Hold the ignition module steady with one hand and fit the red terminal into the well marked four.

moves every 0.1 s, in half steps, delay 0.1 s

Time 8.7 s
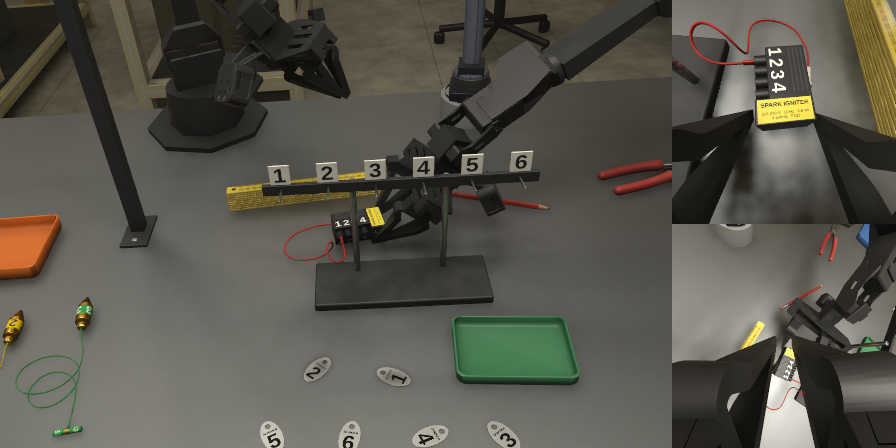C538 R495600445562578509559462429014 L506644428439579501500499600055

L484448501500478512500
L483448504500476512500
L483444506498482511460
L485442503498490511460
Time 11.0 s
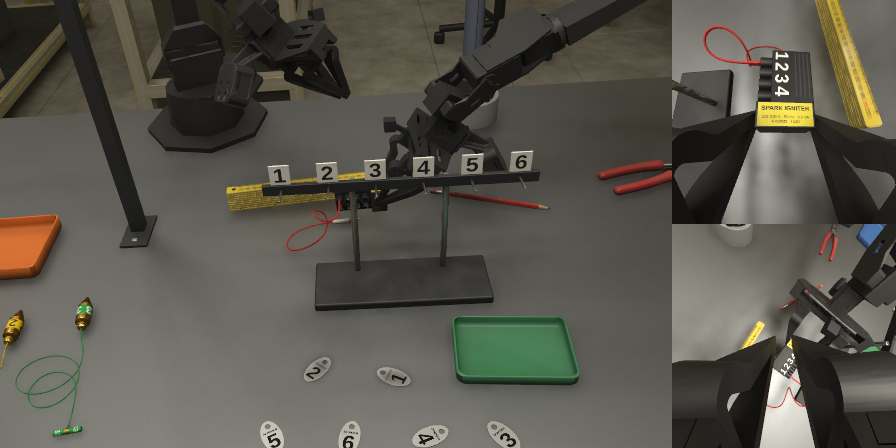C538 R495600445562578509559462429014 L507632431443582499514511598045

L515376519467552500500
R501492494 L513386513468552499500
R495492489495500496500 L511408502469552496500
R489490479 L509426492471550492500
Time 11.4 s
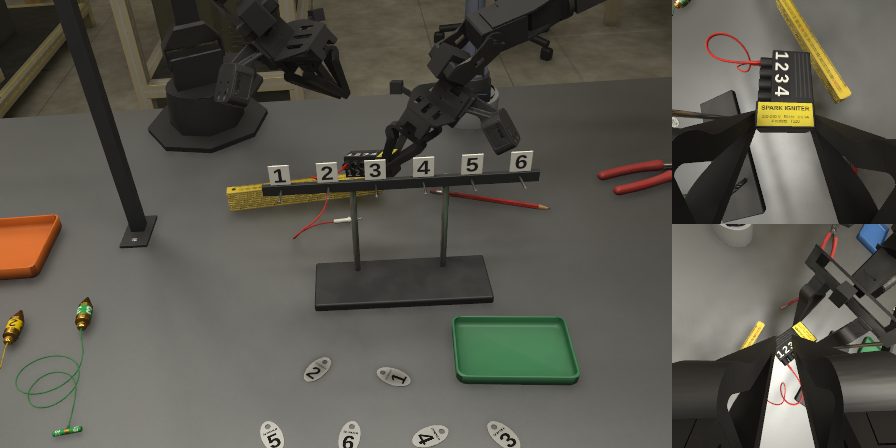C538 R495600445562578509559462429014 L511623434449586502544524587045

R480496470495500496500 L507432486472550494500
R477502465 L508438483472548494500
R482510469 L507448481474546493500
R490516478 L505454482477540494500
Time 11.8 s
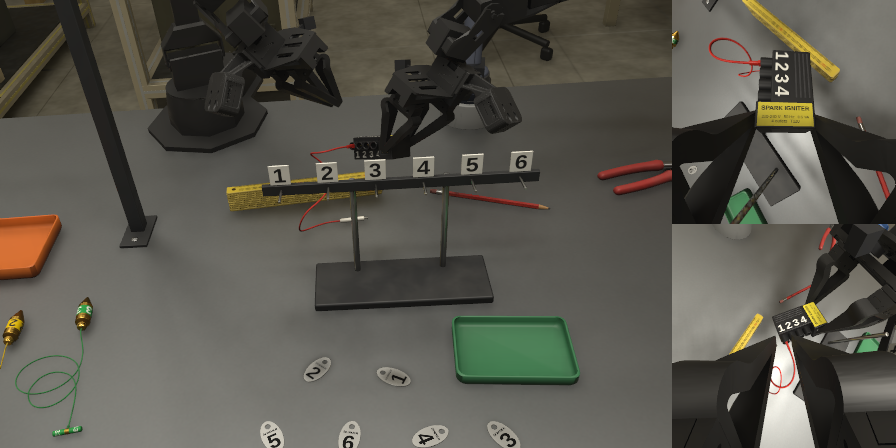C538 R492602441562578509559460430014 L513616433455589503568532566045

R501516487498500497500 L503460486482534495500
R507512493 L501466487487524499500
R508506497 L499470491491514501500
hold
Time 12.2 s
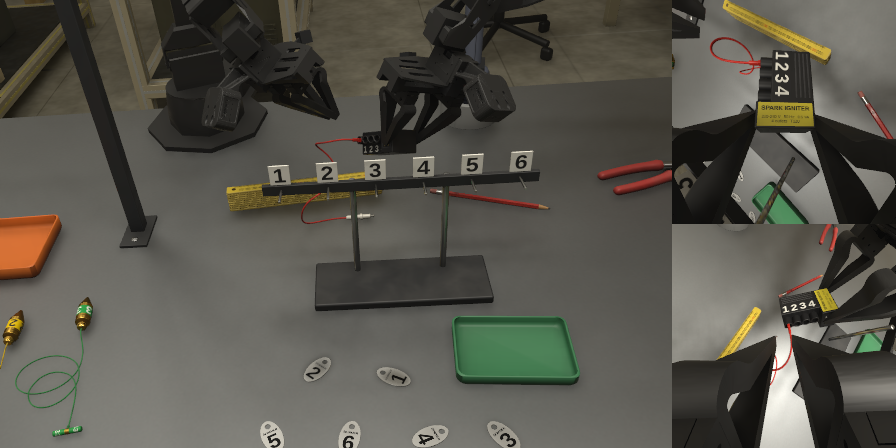C538 R492605439563577508559460430014 L514613432460592502581534548045

R507498500
hold
L495478496
hold
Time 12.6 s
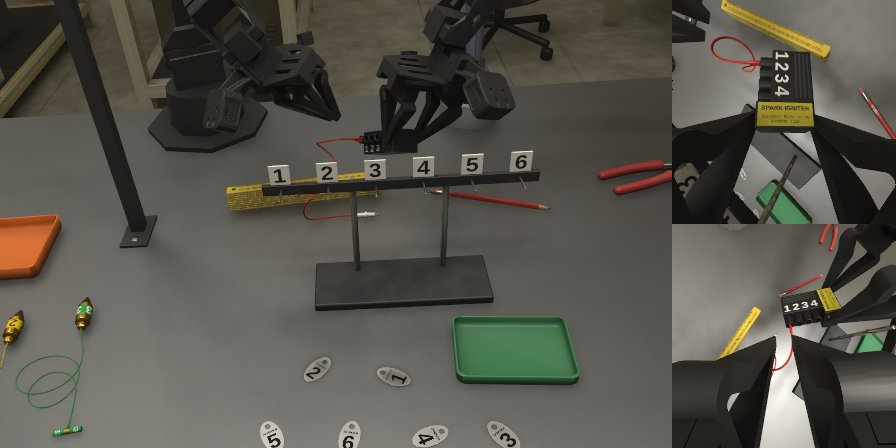C538 R492605439563577508559460430014 L514613432461592502582534547045

hold
hold
hold
R508494495496498498500
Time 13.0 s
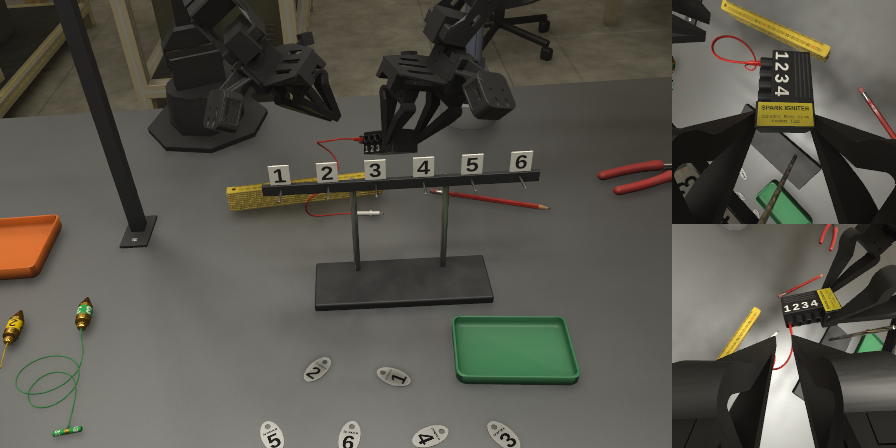C538 R492605439563577508559460430014 L514613432461592502582534547045

R514496489493496497500
R520506490491494497500
R524514489489492498500
R528520492487492499500
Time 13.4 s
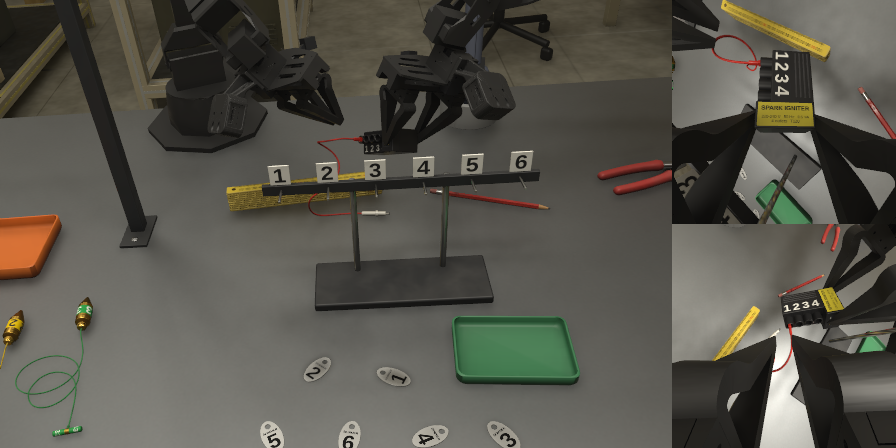C538 R493607439563577508560459432014 L514613432461592502582534547045

R529524493489492498500
R527524497489492498500
R522522498492492498500
R519516500492494498500
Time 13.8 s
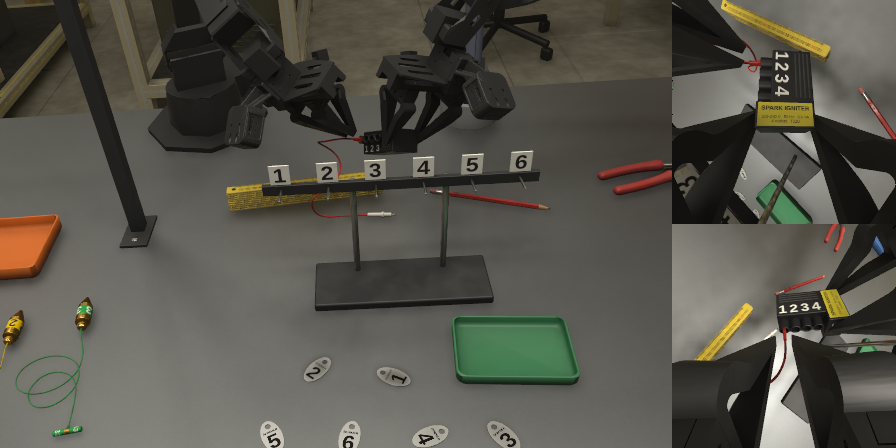C538 R497611438563578507563455437014 L514613432461592502582534547045

R514512500
hold
hold
hold
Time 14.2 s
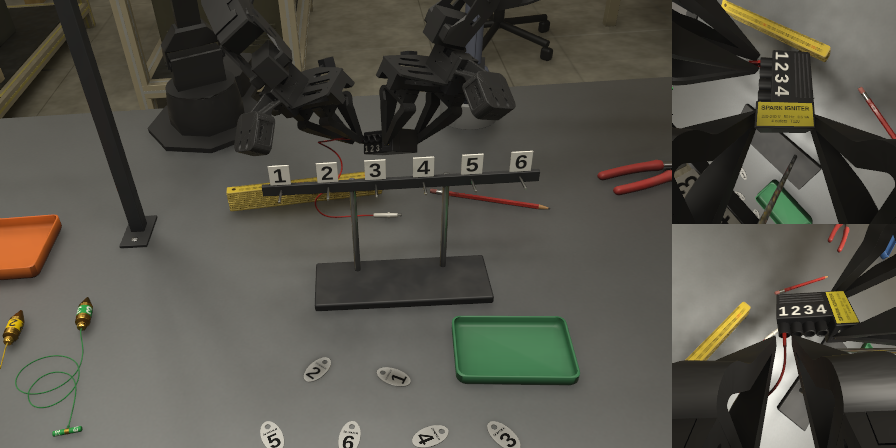C538 R499614438562578507565453440014 L514613432461592502582534547045

hold
hold
hold
hold
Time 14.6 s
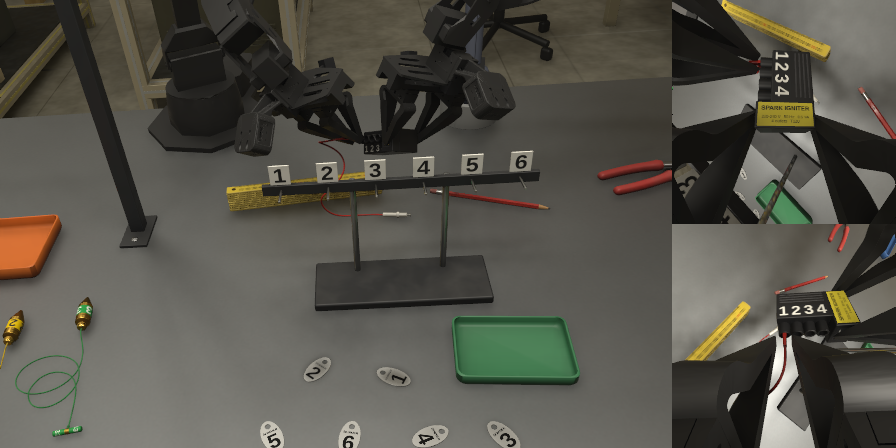C538 R499614438562578507565453440014 L514613432461592502582534547045

hold
R504496500499500498486
hold
hold
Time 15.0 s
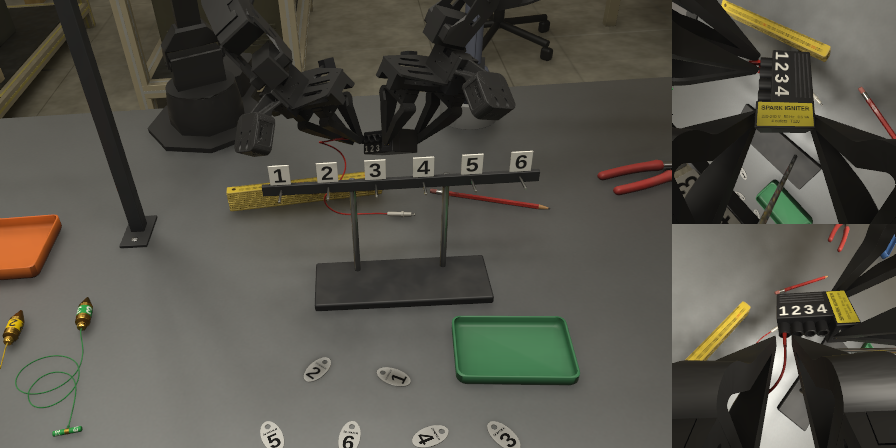C538 R499614438562578507565453440010 L514613432461592502582534547045

hold
hold
hold
R495494492497502499500 L499484506499504503500
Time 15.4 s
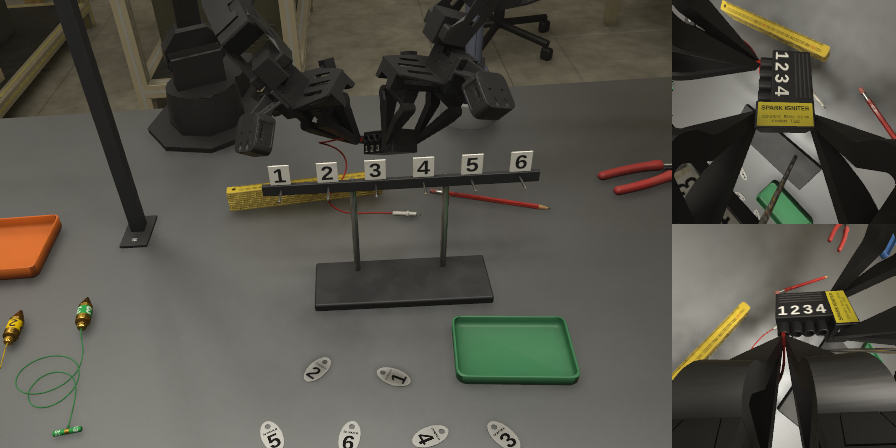C538 R499614438562578507565453440002 L514613432461592502582534547045

R478490476493506500500 L505494526498512497500
R462488460491512501500 L507506543499522491500
R448486448489516502500 L510516560499530487500
R434484438488520503500 L512524571497534485500
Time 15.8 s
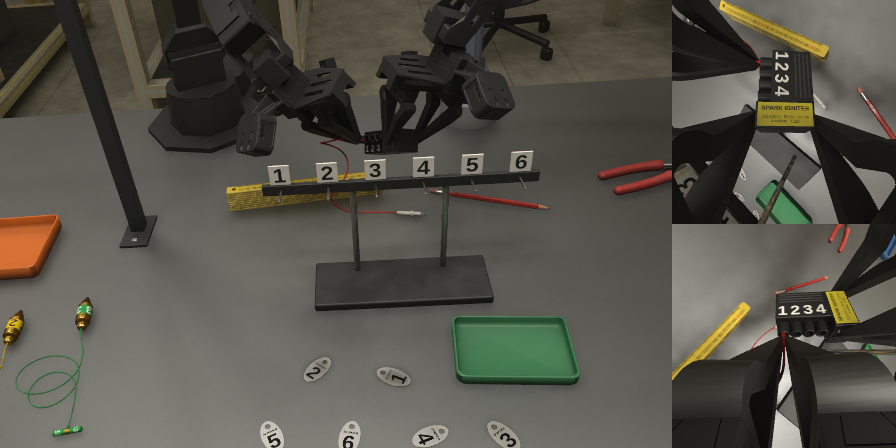C538 R499614438562578507565453440002 L515613432462592503582533547045

R428484432487522501500 L509528577497538485500
R455478455490514499500 L498504556500518496500
R501474494493496497500 L494480502500498504500
R521472515498488497500 L491464456500482512500
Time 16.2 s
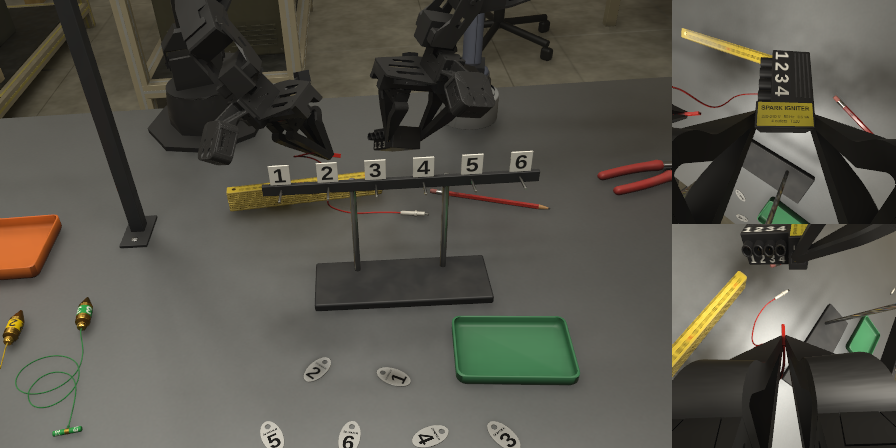C538 R490615431561579499560453435002 L516618442470595507591527532045

R527470523501484494500 L488452434500472519500
R524472523501486494500 L485446436500474522500
R519474514500488496500 L485446450499480520500
R513478506 L489446472496488517500
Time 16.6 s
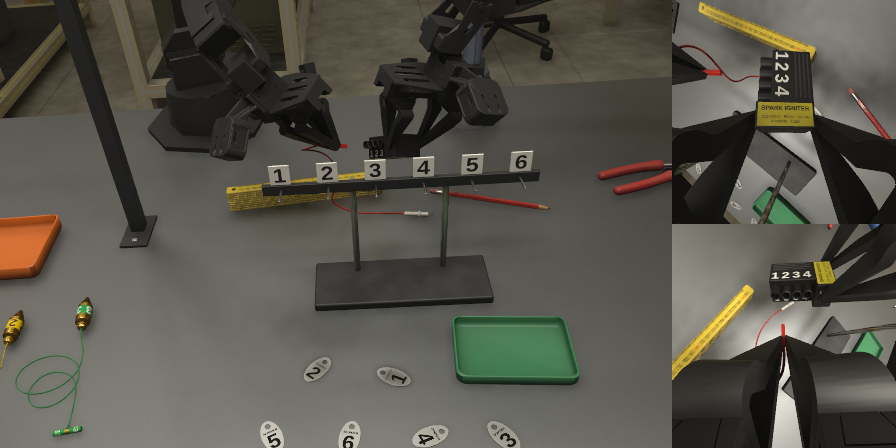C538 R492613435562579505564454438002 L515617434465594504585530544045

L489448486
R508482497
hold
L493450497498498511500
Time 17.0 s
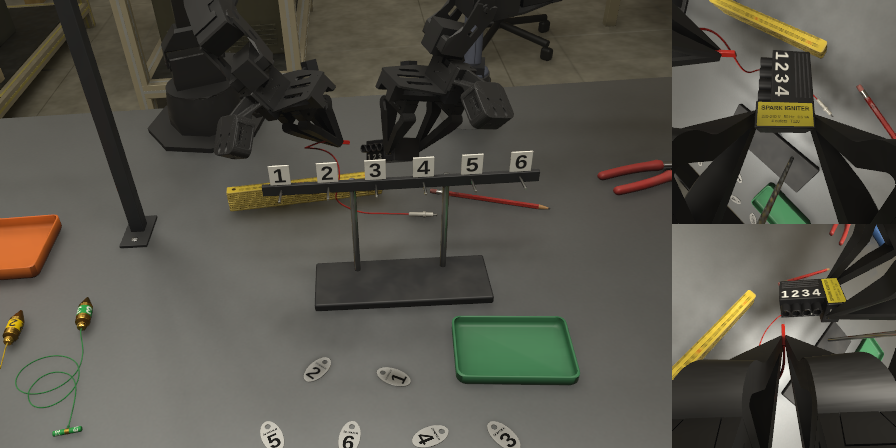C538 R493613436562578507565454439002 L515616432463593503583531546045

hold
hold
hold
hold
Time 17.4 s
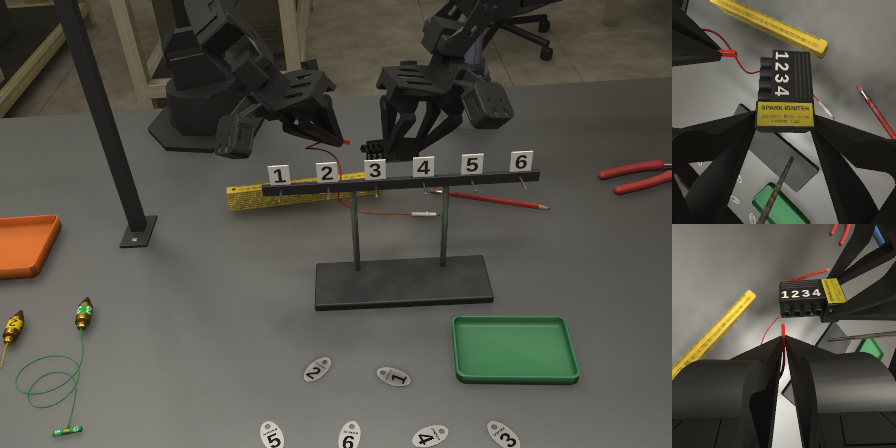C538 R493613436562578507565454439002 L515616432463593503583531547045

R513482487497498495500
R520480480
R533478469
R541478464497500495500
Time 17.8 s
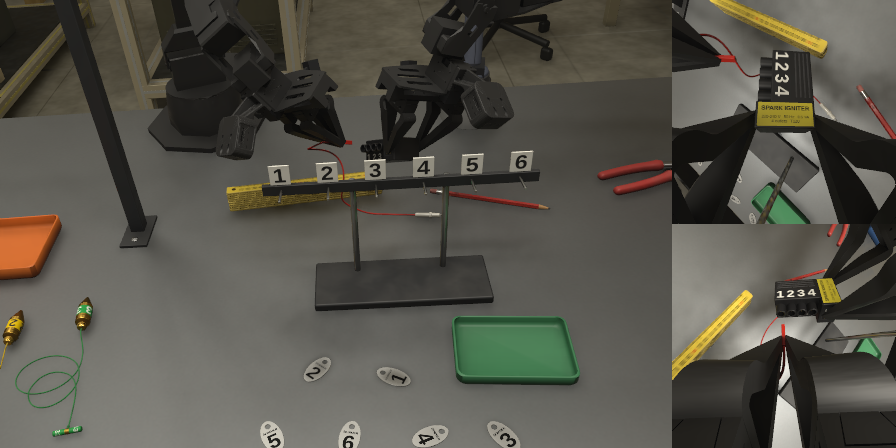C538 R494612434562578507565454440002 L515616432463593503583531547045

R542480466496502493500
R539486472495502492500
R529494486496502493500
R519500497500502496500
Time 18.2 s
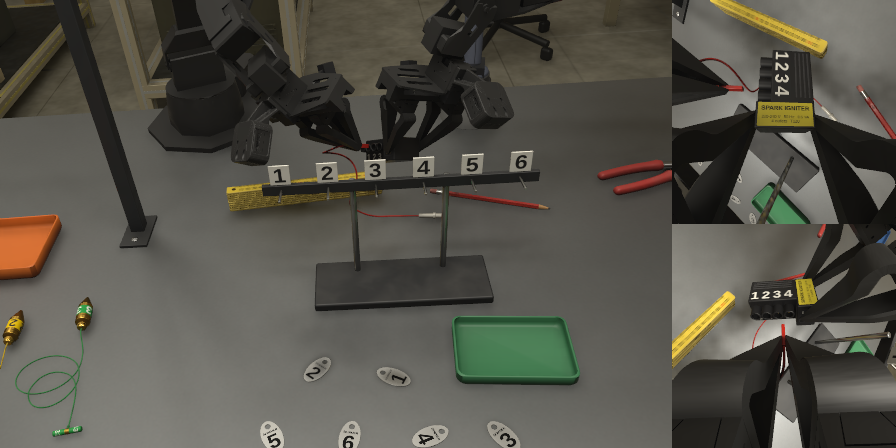C538 R500612430564577507563452439002 L515616432463593503583531547045

R513500501
hold
hold
R510502505499496498500 L493452497
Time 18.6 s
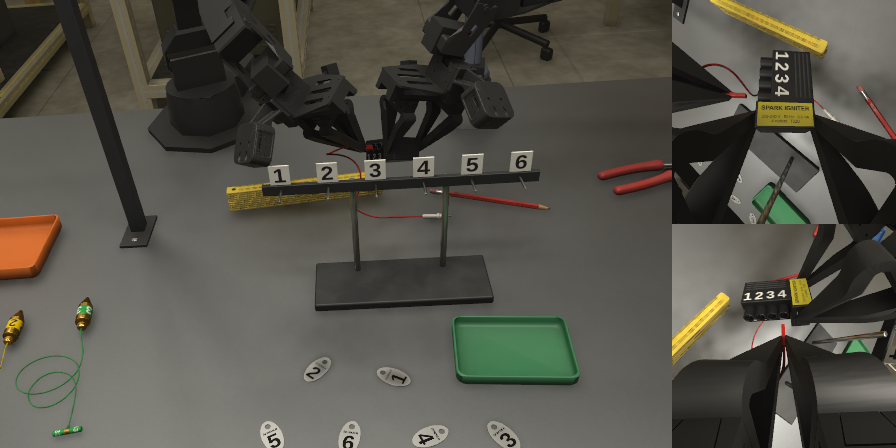C538 R500612430565576506562452438002 L515616432463593503583531547045

hold
hold
hold
hold
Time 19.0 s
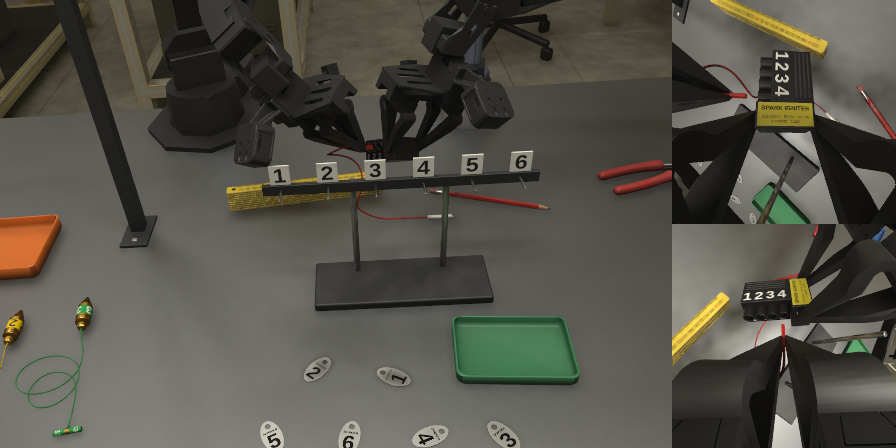C538 R500612430565576506562452438002 L515616432463593503583531547045

hold
hold
R510500505 L492452495496500512500
R510500505499498498500 L491452497
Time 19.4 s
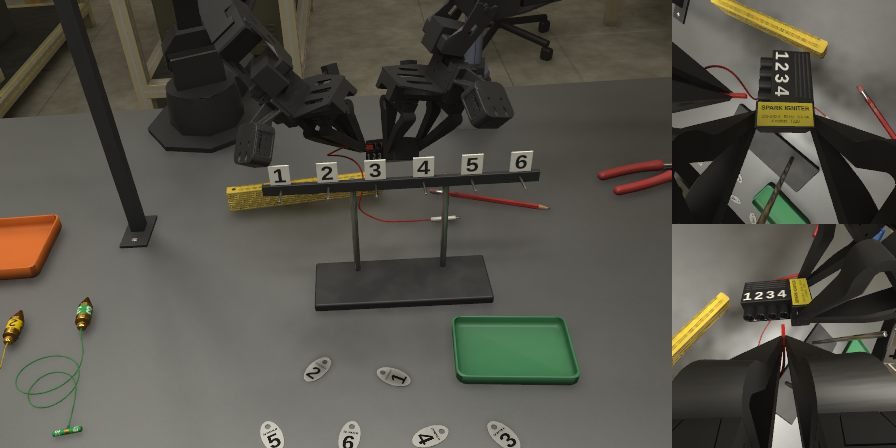C538 R500612430565576506562452438002 L515616432463593503583531547045

R514500507 L490452495496502512500
R515500509502496499500
R516498511 L490452495496502512500
R518498512
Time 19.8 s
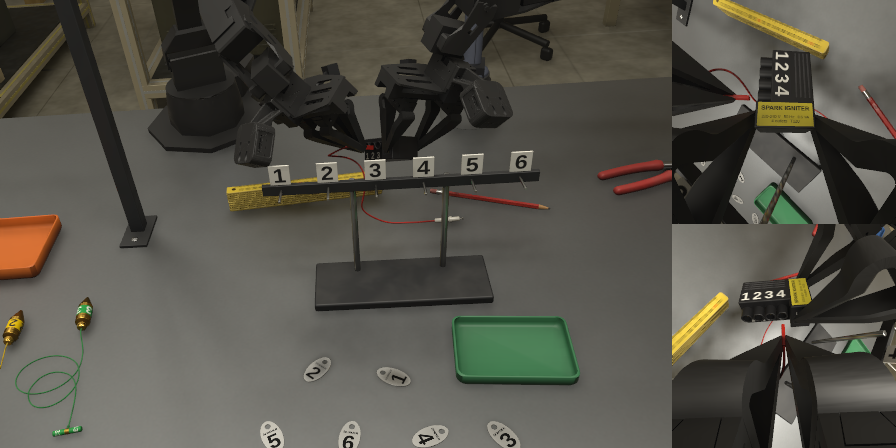C538 R500612429565576505562452438002 L514615432462593503583533546045

hold
hold
hold
hold
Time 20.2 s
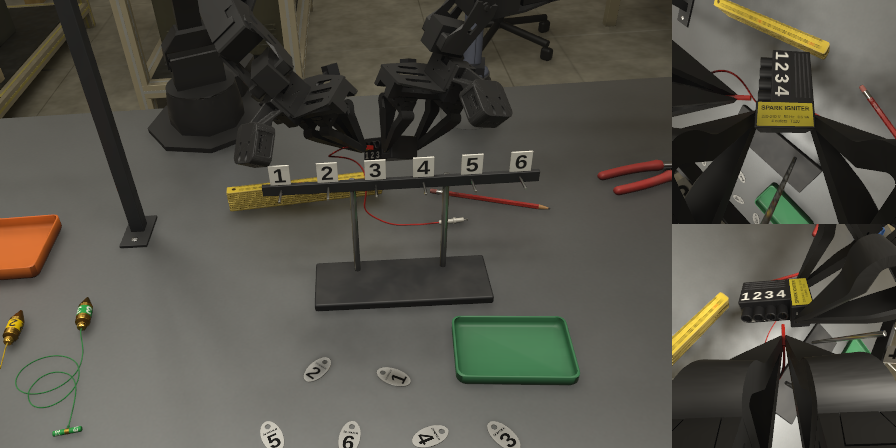C538 R500612429565576505562452438002 L514615432462592503583533546045

L495456496497500509500
R518498510502496499500 L498458497497502507500
R520498513 L499460498
R525498517 L502460499
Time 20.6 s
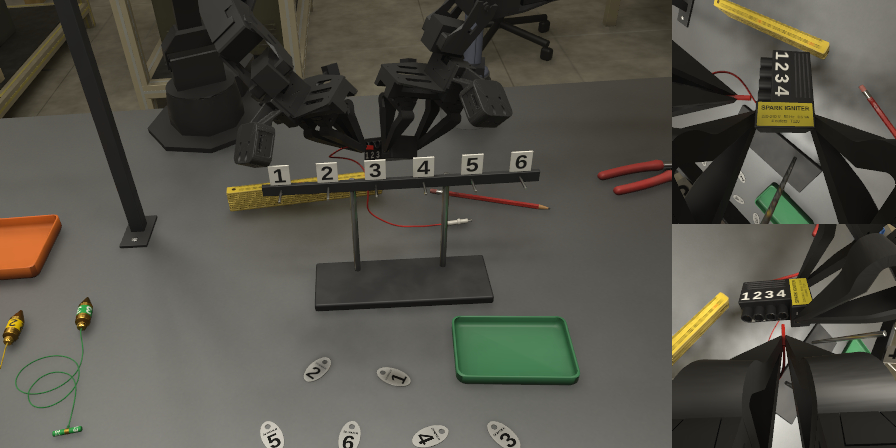C538 R500612429565576505562452438002 L514615432462593503583533545045

R526498519502494499500 L501462497497500507500
R529498519
L501462497
hold
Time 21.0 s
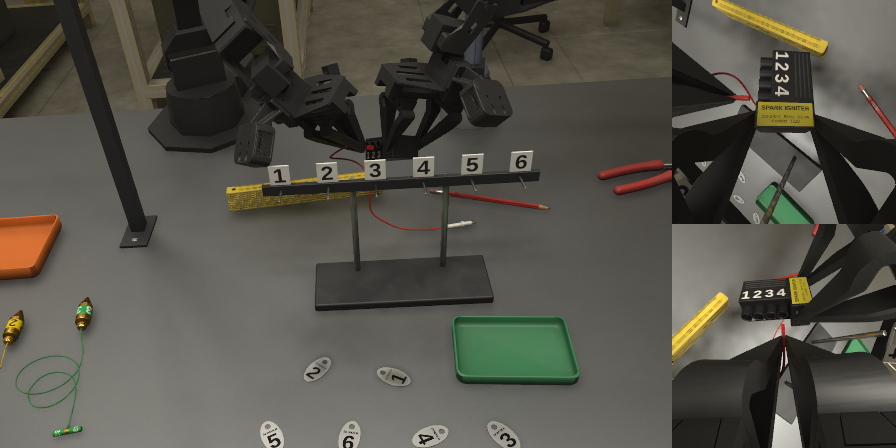C538 R500612429565576505561452438002 L515615432463593503583532545045

hold
hold
hold
R527498520503494498500 L502462499499500506500
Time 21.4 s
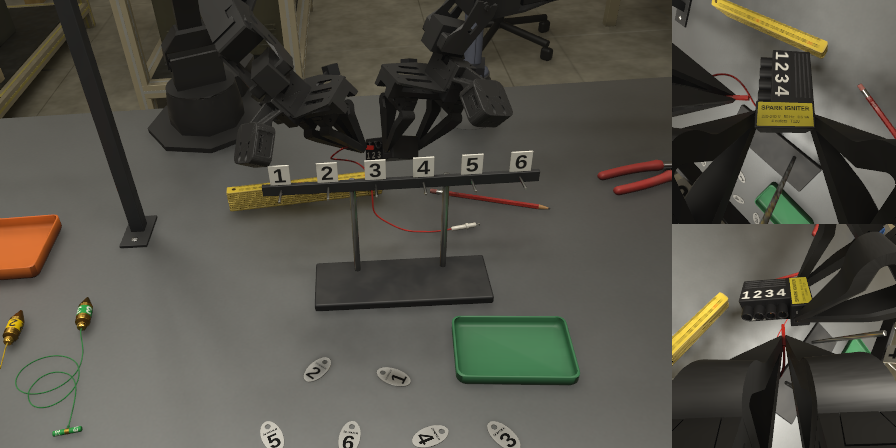C538 R500612429565576505562452438002 L515615432463593503583532545045

R526498519
R530498521 L503462501
R531498523 L503462501499500506500
R534498523
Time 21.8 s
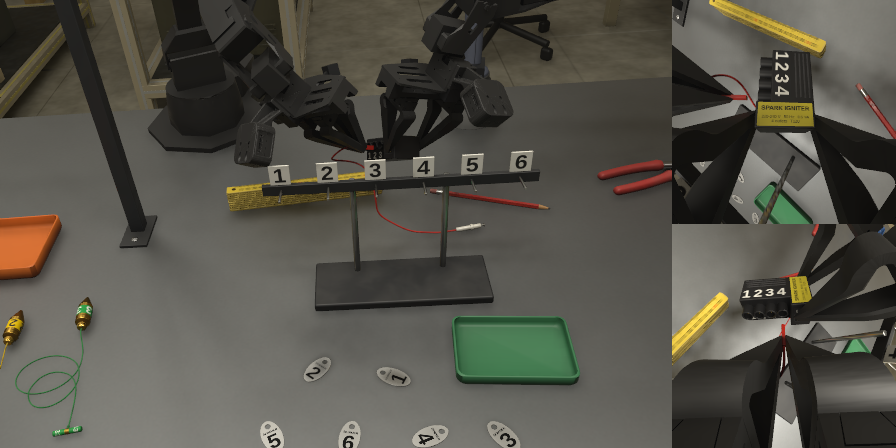C538 R500612429565576505561452438002 L515615432463593503584531545045

hold
L500462500499500506500
hold
hold
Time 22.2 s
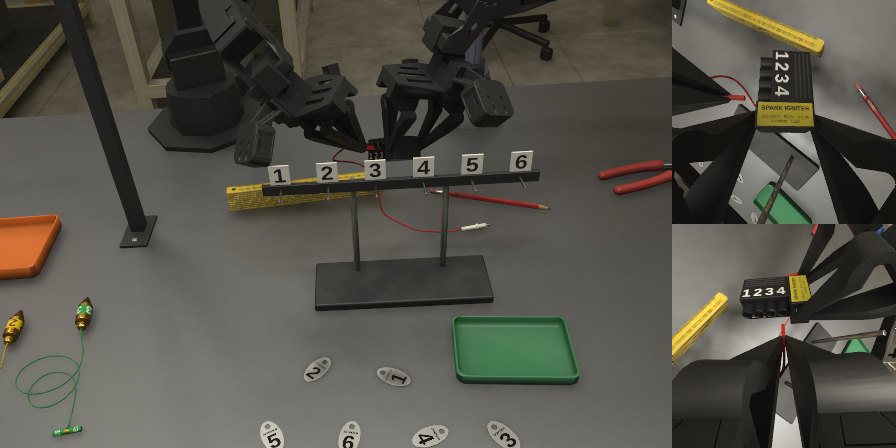C538 R501612429565576505561452437002 L516616432464593503584531545045

hold
hold
R529496522 L492458495497500509500
R525496520 L490458495496498512500
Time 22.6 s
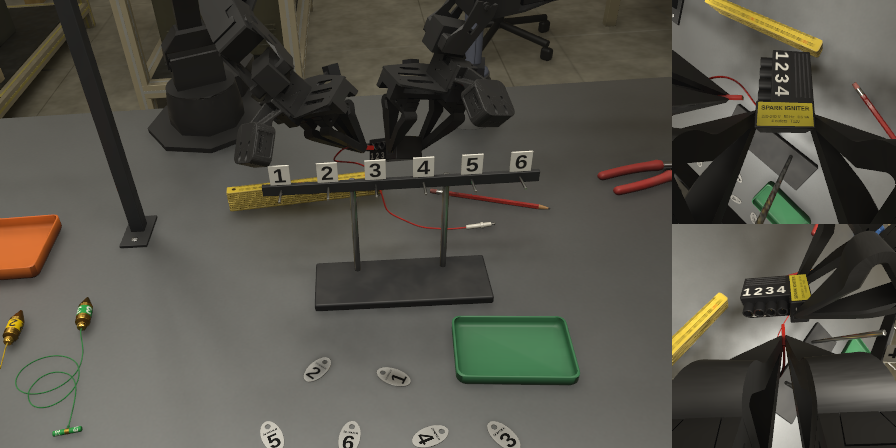C538 R501612429565576505561452437002 L516616432465594503584530545045

R529498522 L490456495
R532498527503492498500 L487456494
R535498528 L491458497498500511500
R536498529503490498500
